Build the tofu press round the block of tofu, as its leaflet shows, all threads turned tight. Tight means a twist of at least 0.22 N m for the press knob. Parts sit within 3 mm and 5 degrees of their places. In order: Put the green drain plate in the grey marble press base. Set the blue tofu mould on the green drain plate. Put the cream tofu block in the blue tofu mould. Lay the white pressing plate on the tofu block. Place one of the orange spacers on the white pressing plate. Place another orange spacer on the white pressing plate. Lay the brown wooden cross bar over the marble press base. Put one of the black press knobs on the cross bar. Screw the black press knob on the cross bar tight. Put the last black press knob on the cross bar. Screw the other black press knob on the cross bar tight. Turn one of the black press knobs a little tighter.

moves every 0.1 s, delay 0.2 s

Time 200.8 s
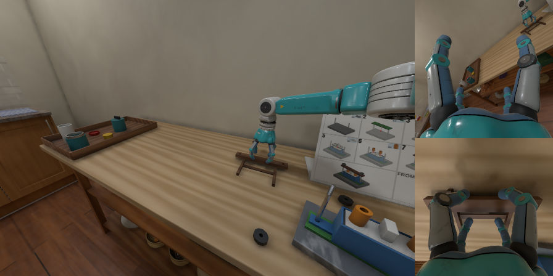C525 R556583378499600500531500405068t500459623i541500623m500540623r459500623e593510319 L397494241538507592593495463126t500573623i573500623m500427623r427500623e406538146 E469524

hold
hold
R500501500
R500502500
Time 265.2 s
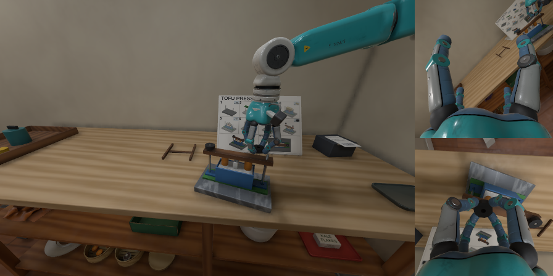C525 R537547334501600499426502567027t500479623i521500623m500519623r479500623e605470320 L397494241538507592593495463126t500573623i573500623m500427623r427500623e406538146 E469524

R505503501500496499500i481496491r519496491
R501500500i481496491r519496491
Ri481496491r519496491
Ri481496491r519496491
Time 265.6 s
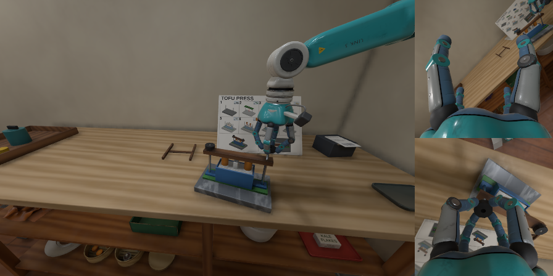C525 R542548335502600498419502558027t500479623i521500623m500519623r479500623e607470319 L397494241538507592593495463126t500573623i573500623m500427623r427500623e406538146 E469524

Ri481496491r519496491
Ri481496491r519496491
Ri481496491r519496491
Ri481496491r519496491
Ri481496491r519496491
Ri481496491r519496491
Ri481496491r519496491
R500500499500501501500i481496491r519496491
R500501500500501502500i481496491m500484492r519496491
R500502500500500502500i481496491r519496491
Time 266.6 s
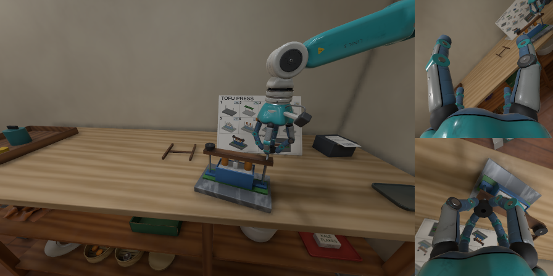C525 R542548335502600498419502558027t500479623i521500623m500519623r479500623e607470319 L397494241538507592593495463126t500573623i573500623m500427623r427500623e406538146 E469524

R500502500i481495491r519495491
R500502500500500501500i481495491r519495491
R500502499i481495491r519495491
R501502499i481495491r519495491
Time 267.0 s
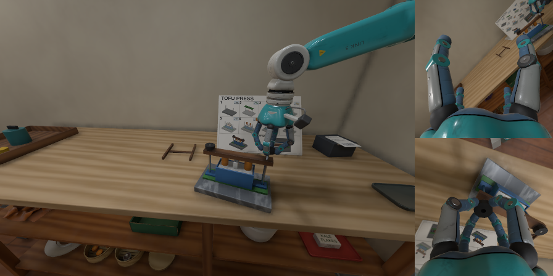C525 R542550335500600498419501559027t500479622i521500623m500519623r479500623e608471319 L397494241538507592593495463126t500573623i573500623m500427623r427500623e406538146 E469524

R500503499i481495491r519495491
R500502500i481495491r519495491
Ri481495491r519495491
Ri481495491r519495491
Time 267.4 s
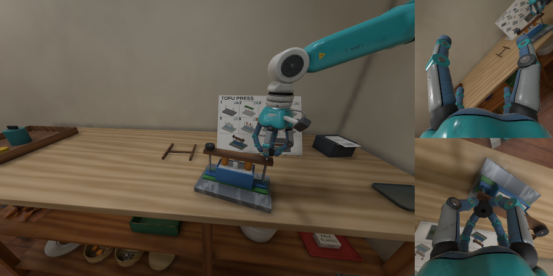C525 R542551335499600499419500559027t500479622i521500623m500519623r479500623e608471319 L397494241538507592593495463126t500573623i573500623m500427623r427500623e406538146 E469524

Ri481495491r519495491
Ri481495491r519495491
R500500499i481495491r519495491
R500503499i481495491r519495491
R500504499500501500500i481495491r519495490
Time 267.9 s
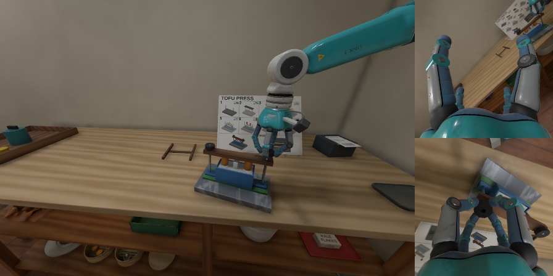C525 R542552335499600498419500559027t500479622i521500623m500519623r479500623e608472319 L397494241538507592593495463126t500573623i573500623m500427623r427500623e406538146 E469524

R500502499500503500500i481495491r519495490
R500501499500516500500i481495491r519495491
R500500499500537501500i481495491r519495491
R500499499500551501500t500515493i481495491r519495491e502497499
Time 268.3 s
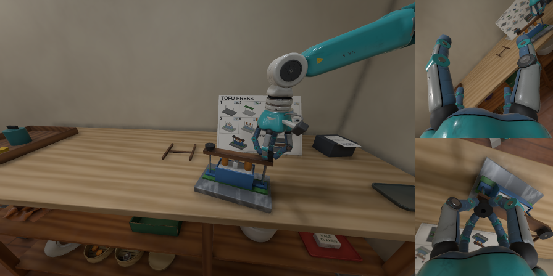C525 R542553335499600498426500567027t500479622i521500623m500519623r479500623e608472319 L397494241538507592593495463126t500573623i573500623m500427623r427500623e406538146 E469524

R500499499500556501500t500514493i481495491r519495490
R500499499500556501500i481495491r519495491
R500499499500557501500i481495491r519495490
R500499499500557500500i481495491r519495491
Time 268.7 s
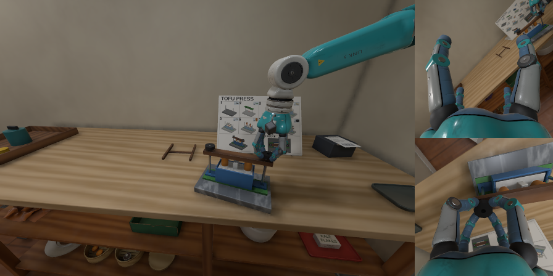C525 R542554336498600500507500600027t500479622i521500623m500519623r479500623e608473319 L397494241538507592593495463126t500573623i573500623m500427623r427500623e406538146 E469524

R500498499500556500500i481495491r519495491
R500498499501556501500i481495491r519495491
R500499499501556501500i481495491r519495491e500499500
R500499499500557501500i481495491r519495491
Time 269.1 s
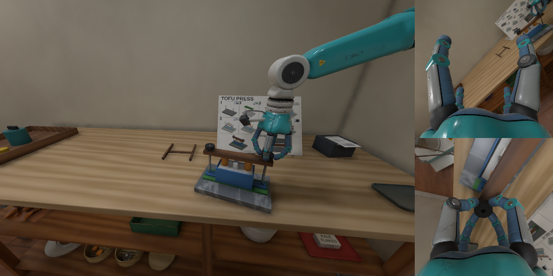C525 R542554335499600501580500560027t500479622i521500623m500519623r479500623e609474318 L397494241538507592593495463126t500573623i573500623m500427623r427500623e406538146 E469524

R499498499500557501500i481495491r519495491
R499499499501556501500i481495491r519495491
R500499499501556500500t500515493i481495491r519495491
R500498499500556500500i481495491r519495491
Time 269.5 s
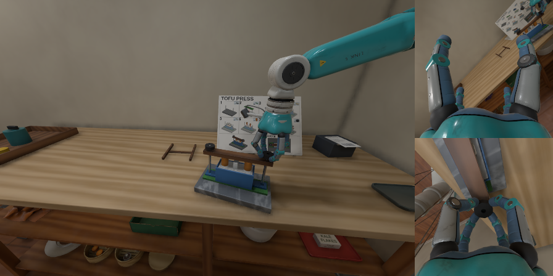C525 R542554335500600502599501490027t500479622i521500623m500519623r479500623e608474319 L397494241538507592593495463126t500573623i573500623m500427623r427500623e406538146 E469524

R499499500500557501500t500514493i481495490r519495491
R500499500501557501500i480495490r519495491e498500501 Le499500500
R500498499501556500500t500515493i480495491r519495491
R499499500500556500500t500514493i481495491r519495491
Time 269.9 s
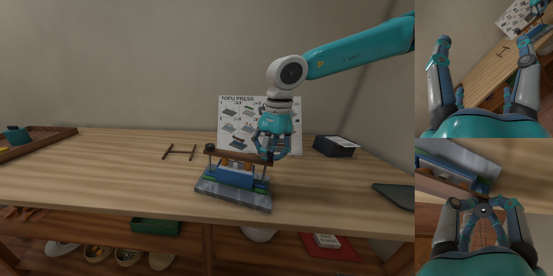C525 R542554335501600501558500418027t500479622i521500623m500519623r479500623e608475319 L397494241538507592593495463126t500573623i573500623m500427623r427500623e406538146 E469524

R500499500500557501500i481495490r519495491
R500498499501556501500t500515493i480495490m501484493r518495491
R500499500501556500500t500514493i480495490r518495491
R500499500500556500500i481495491m501485493r518495491e499499502
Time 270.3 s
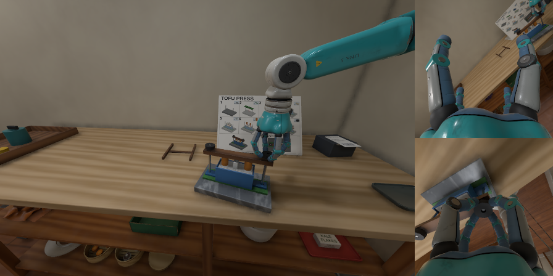C525 R542554335502600500476500403027t500479622i521500623m500519623r479500623e608477319 L397494241538507592593495463126t500573623i573500623m500427623r427500623e406538146 E469524

R500499499500556501500i481495491r518495491
R500499499500556501500i481494490m501485493r518494491
R500499499500556500500i481494490m501485493r518494491
R500499499500544500500i481494491m501485493r519494491
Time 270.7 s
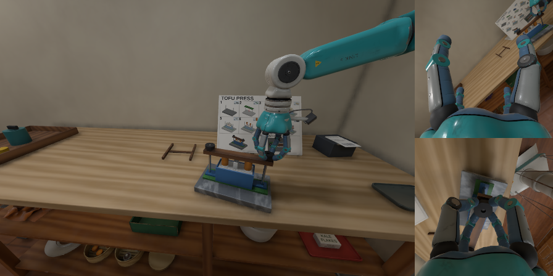C525 R542554335501600498412500453027t500479622i521500623m500519623r479500623e608477319 L397494241538507592593495463126t500573623i573500623m500427623r427500623e406538146 E469524

R500499499500522500500i481494491r519494491
Ri481494491r519494491
Ri481494491r519494491
Ri481494491r519494491
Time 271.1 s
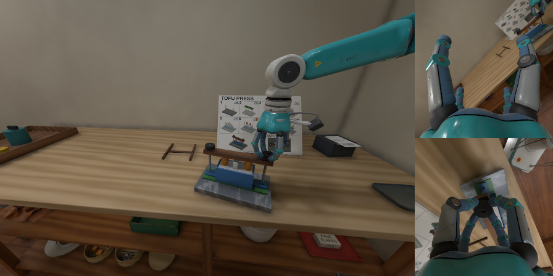C525 R542554335501600498400500492027t500479622i520500623m500519623r479500623e608477319 L397494241538507592593495463126t500573623i573500623m500427623r427500623e406538146 E469524

R500498499501499500500t500507497i490497496m500492497r510497496
R500498499501498501500t500501500i499500500m500499500r501500500
R500499499501496501500t500499500i501500500m500501500r499500500
R501499499501493500500t500498500i502500500m500503500r498500500
R501499499500481500500t500497500i504500500m500504500r497500500
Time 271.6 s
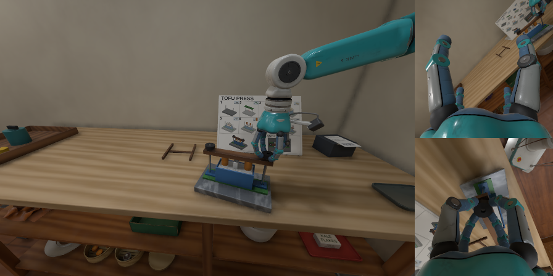C525 R542554335500600499401500490029t500478623i522500623m500520623r478500623e609477318 L397494241538507592593495463126t500573623i573500623m500427623r427500623e406538146 E469524

R500499500500461499500t500496500r497500500
R500499500500447499500t500498500m500503500
R500498500500443500500t500499500i503500500m500504500r498500500
R501498500500442500500t500499500e500496501
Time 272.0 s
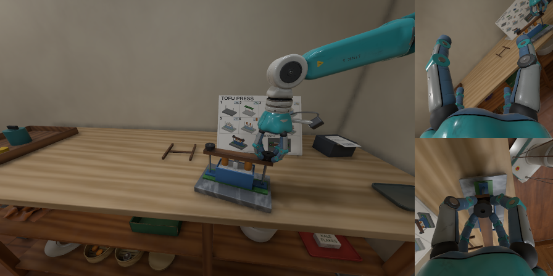C525 R542554335500600499414500449036t500474623i525500623m500524623r475500623e608477319 L397494241538507592593495463126t500573623i573500623m500427623r427500623e406538146 E469524

R501498500500442499500r499500500
R500498500500442499500r499500500
R500499499500442499500
R500499499500442500500
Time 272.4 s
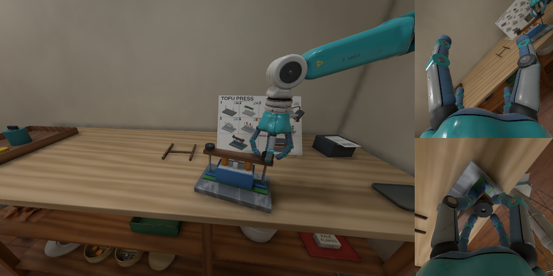C525 R542553335501600500484500401041t500473623i527500623m500527624r473500623e608476319 L397494241538507592593495463126t500573623i573500623m500427623r427500623e406538146 E469524

R501499500499442500500e499496500
R501499500500442499500
R500498500500443499500
R500499499500442499500
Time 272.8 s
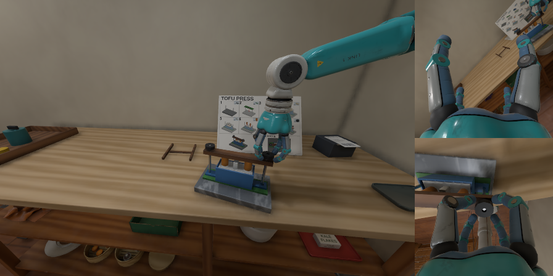C525 R542554335501600500566500425041t500473623i527500623m500527624r473500623e608476319 L397494241538507592593495463126t500573623i573500623m500427623r427500623e407539146 E469524

R500499500500441500500
R501499500500441500500
R501499499500442499500
R500499499500443499500e498496501 Le499500500
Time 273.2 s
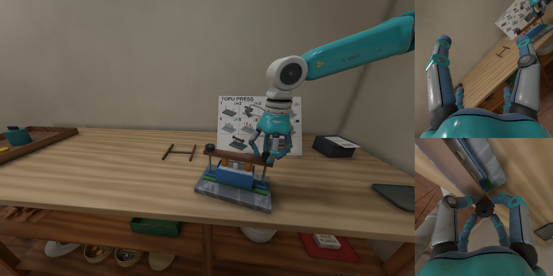C525 R542554335500600501600500503041t500473623i527500623m500527624r472500623e608475319 L397495241538507592593495463126t500573623i573500623m500427623r427500623e407539146 E469524

R499498500499442499500
R500498500499442499500
R501499499499442500500
R501499499500442500500
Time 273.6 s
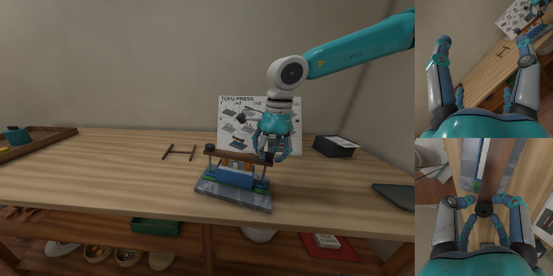C525 R542554335500600500553500585041t500473623i527500623m500527624r472500623e608474319 L397494241538507592593495463126t500573623i573500623m500427623r427500623e406538146 E469524

R500499500500442499500
R500499500500442499500
R500499500500441500500
R500499499500442500500e497496501
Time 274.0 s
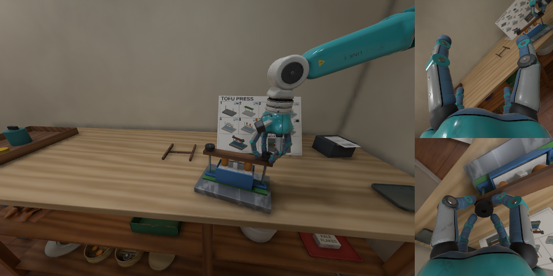C525 R542554335500600500479500598041t500473623i527500623m500527624r472500623e608474319 L397494241538507592593495463126t500573623i573500623m500427623r427500623e406538146 E469524

R501499499500442499500
R500498500500455499500
R500499500499478499500
hold
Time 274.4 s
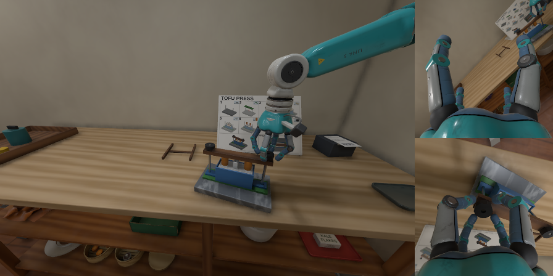C525 R542553335499600500410500543041t500473623i527500623m500527624r472500623e608472319 L397494241538507592593495463126t500573623i573500623m500427623r427500623e406538146 E469524

R501499499500500500500
hold
hold
R500499500500501500500t500505500i495500500m500494500r505500500
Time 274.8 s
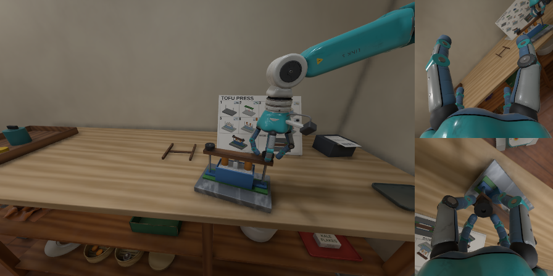C525 R542553335500600499408500538041t500473623i527500623m500527624r472500623e607472319 L397494241538507592593495463126t500573623i573500623m500427623r427500623e406538146 E469524

R501499500500502500500
R501499500500505500500t500505500i495500500m500494500r505500500
R500499499500512500500t500505500i495500500m500494500r505500500
R500499499500530501500t500505500i495500500m500498499r505500500
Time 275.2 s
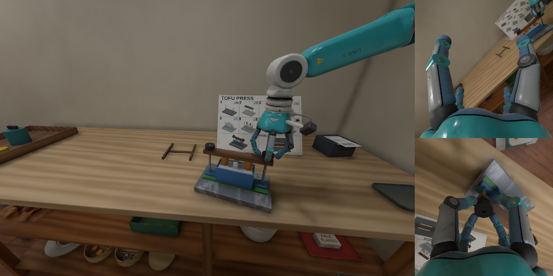C525 R542553335500600499409500541033t500477623i524500623m500523624r476500623e607472319 L397494241538507592593495463126t500573623i573500623m500427623r427500623e406538146 E469524

R500499500501548501500t500501500i498500500m500497499r502500500
R500499500501556500500t500505497i492500496m500489495r510500495
R500499500500558501500t500511495i484500492m500482492r517500492
R500499500500557501500t500512494i483500491m500481491r518500491e500498500
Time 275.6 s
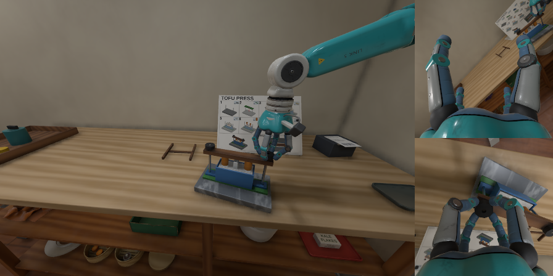C525 R542553335499600500442500582030t500479624i522500624m500522624r478500624e608473319 L397494241538507592593495463126t500573623i573500623m500427623r427500623e406538146 E469524

R500498499500558501500t500509496i486500494m500485494r514500494
R500498499501558501500
R501498499501558500500m500485493
R500498499500558500500
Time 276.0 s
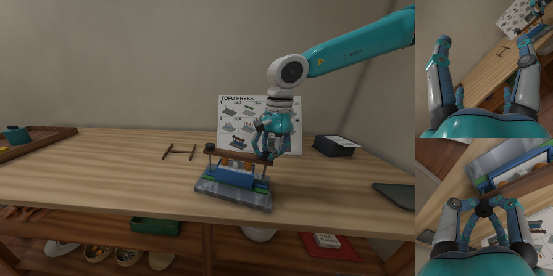C525 R542554335499600500525500597027t500480623i521500623m500521623r479500623e608473319 L397494241538507592593495463126t500573623i573500623m500427623r427500623e406538146 E469524

R500498499500558501500i485500493m500484492r515500493
R501498499501558501500i486500494m500485493r514500494
R500498499501558501500
R500498499500558501500t500510495i485500493m500485493r515500493e500499500
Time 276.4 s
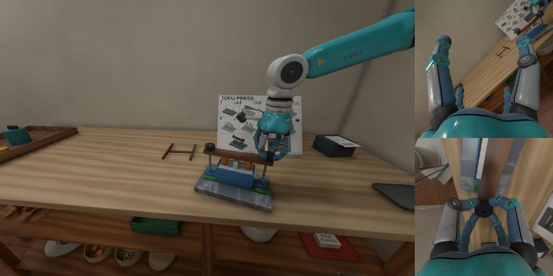C525 R542554335500600501590500543027t500480623i521500623m500520623r479500623e608474319 L397494241538507592593495463126t500573623i573500623m500427623r427500623e406538146 E469524

R500498499500558501500t500509496i486500494r514500494
R500498499500558500500
R500498499500559500500m500486494
R500498499501558501500
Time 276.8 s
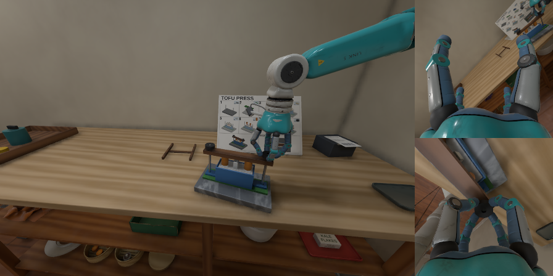C525 R542554335500600500591500458027t500479623i521500623m500520623r479500623e608475319 L397494241538507592593495463126t500573623i573500623m500427623r427500623e406538146 E469524

R500498499501558501500
R500498499500558500500e501499499
R500498499500558500500
R500498499501558500500
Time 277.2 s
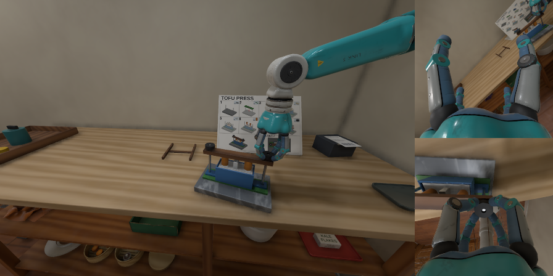C525 R542554335500600500525500403027t500479623i521500623m500520623r479500623e608476319 L397494241538507592593495463126t500573623i573500623m500427623r427500623e406538146 E469524

R500498499501558501500
R501498499500558501500
R500498499500558501500e500500500
R500498499500558500500
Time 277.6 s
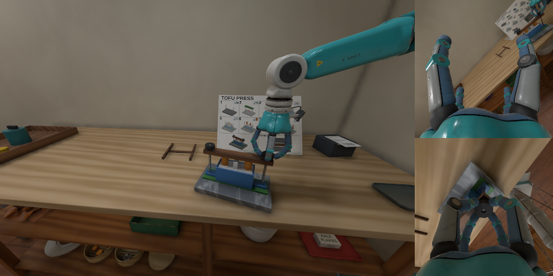C525 R542554335500600500442500419027t500479623i521500623m500520623r479500623e609477318 L397493241538507592593495463126t500573623i573500623m500427623r427500623e406538146 E469524

R501498499500554500500
R501498499500533500500
R500498499500512500500
Rt500511495i484500492m500484492r516500492
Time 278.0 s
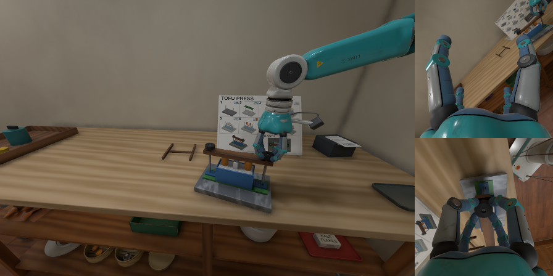C525 R542554335500600499401500486027t500479623i521500623m500520623r479500623e609477318 L397494241538507592593495463126t500573623i573500623m500427623r427500623e406538146 E469524

Rt500509496i486500494m500486494r514500494
Rt500507497i490500496m500489496r511500496
R501498499500498500500t500502499i496500499m500496499r504500499
R501498499500497500500t500499500i501500500m500501500r499500500
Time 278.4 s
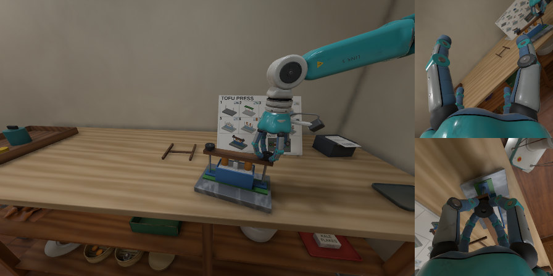C525 R542554335500600499400500490027t500479623i521500623m500520623r479500623e609477318 L397494241538507592593495463126t500573623i573500623m500427623r427500623e406538146 E469524

R500499499500495500500t500498500i502500500m500502500r498500500
R500499500500489500500t500497500i503500500m500503500r497500500
R500499500500471500500t500496500i504500500m500504500r496500500
R500498500500452499500t500496500i505500500m500505500
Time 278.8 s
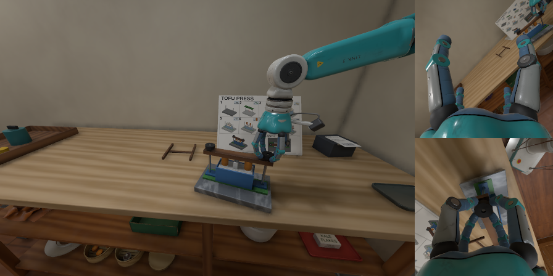C525 R542554335500600499402500481033t500477623i523500623m500523624r476500624e609477318 L397494241538507592593495463126t500573623i573500623m500427623r427500623e406538146 E469524

R500498500500443499500e499496502
R501499499500442500500
R501499499500443500500m500501499
R501499499500442499500
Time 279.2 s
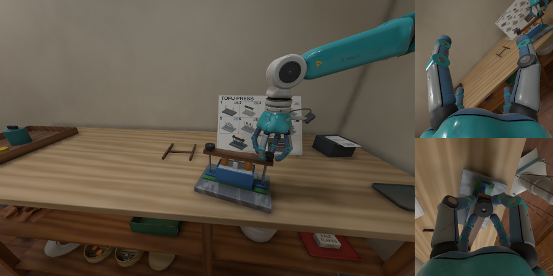C525 R542554335500600499445500417041t500473623i527500623m500527624r473500624e609476319 L397494241538507592593495463126t500573623i573500623m500427623r427500623e406538146 E469524

R500499500500442499500
R500499500500442500500
R500499500500442500500e499496500
R500499499500442499500
